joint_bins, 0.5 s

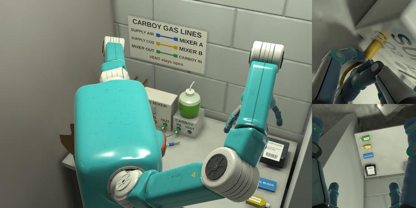R joints 127 62 -75 86 131 -116 -28, 362 -211 708, 0 0 -100, 0 100 0, 126, tips 0 -73 123, 72 0 123, 0 72 123, -72 0 123. L joints 12 88 -114 95 -39 -42 11, 39 686 42, 28 42 -87, 49 71 50, 0, tips 0 -23 79, 8 0 120, 0 6 96, -8 0 120. Torso joints 628. Base. Camera -12 -948 1426, 12 77 -63, 99 -16 -2

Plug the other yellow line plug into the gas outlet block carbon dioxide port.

128 128 128 128 128 128 128 255 128 128 128 128 128 128 128 128 128 128 128 128 127 128 128 131 129 125 127 0 128 128 128 147 128 136 128 128 128 110 128 136 128 128 128 128
